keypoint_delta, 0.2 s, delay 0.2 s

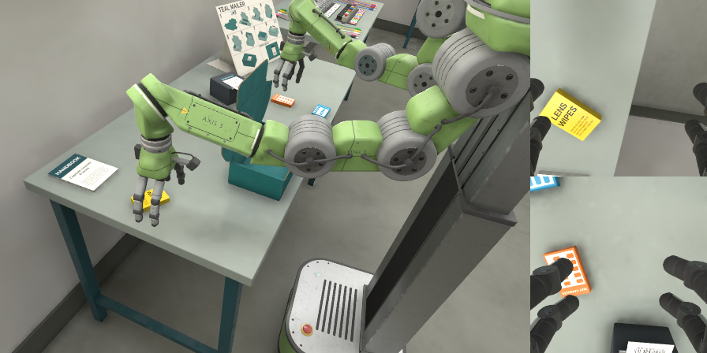R 160 565 1210, 0 100 0, -56 0 -83, 75, tips 19 -46 147, 18 45 146, -18 45 147, -18 -45 147. L -162 592 581, 0 100 0, -22 0 -97, 125, tips 18 70 146, 18 -71 147, -18 -70 147, -18 70 147. Base. Camera 1506, 9 65 76, 99 -13 0

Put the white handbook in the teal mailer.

R500500501502501503497501495t500500500i500500500m500500500r500500500 L500500501499500495501500503t500501500i500500500m500500500r500500500 B595489474
